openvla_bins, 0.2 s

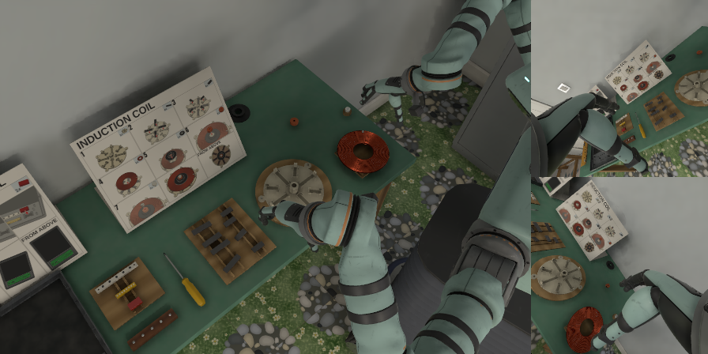R 275 -159 1122, 5 53 85, -78 -51 37, 81, tips 13 -10 103, 18 89 104, 3 90 105. L 45 98 842, 0 53 84, 81 50 -31, 81, tips 13 10 103, 18 -89 104, 3 -90 105. Base. Camera 1960, 0 -53 -84

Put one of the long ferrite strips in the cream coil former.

128 128 128 128 128 128 255 128 128 128 128 128 128 128 128 128 128 128 128 128 128 128 255 128 128 128 128 128 128 128 128 128 151 168 115
